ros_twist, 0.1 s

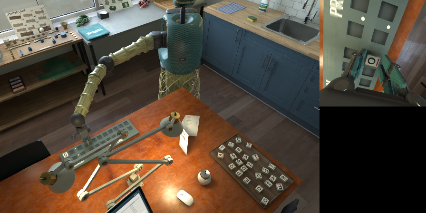R 905 -700 44, 0 -1 -100, -80 -59 1, 43. Base. Camera 1827 -136 1301, -71 -3 -71, -1 100 -3

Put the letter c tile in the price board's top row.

twist: {linear: {x: -0.026, y: 0.054, z: 0.082}, angular: {x: 0.00, y: 0.00, z: 0.00}}
gripper: {position: 0.043}
cmd_vel: {linear: {x: 0.000, y: 0.000}, angular: {z: 0.00}}
